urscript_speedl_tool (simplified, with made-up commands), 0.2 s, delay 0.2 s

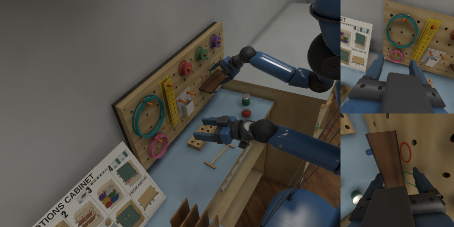R 125 760 1177, -59 68 44, -55 -73 41, 82. L 4 662 687, -86 24 45, 47 0 89, 69. Base. Camera 1016, -11 64 76, 99 17 0

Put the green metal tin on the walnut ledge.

right: speedl(in_tool([-0.006, -0.050, -0.075, 0.00, 0.00, 0.00]), a=5)
right: rq_move(76)
left: speedl(in_tool([0.000, 0.000, 0.000, 0.00, 0.00, 0.00]), a=5)
left: rq_move(68)
set_base([0.000, 0.000, 0.00])
